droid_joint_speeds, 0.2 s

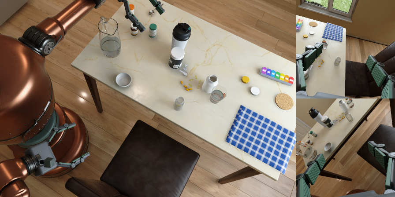R joints 55 42 -7 127 -95 83 24, 475 -8 281, 27 80 -53, 81 -49 -33, 111. L joints 7 82 65 106 -87 90 10, 487 494 468, 87 -14 -48, -12 -99 7, 112. Torso joints 247. Camera 781 -117 1209, -17 39 -91, 86 50 6

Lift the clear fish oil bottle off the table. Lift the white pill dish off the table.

[-0.28, -0.36, -0.58, 0.15, -0.96, -0.46, -0.08, 0.42, -0.20, 0.23, 0.05, 0.52, -0.36, 0.37, 1.27, 0.19, 0.000]
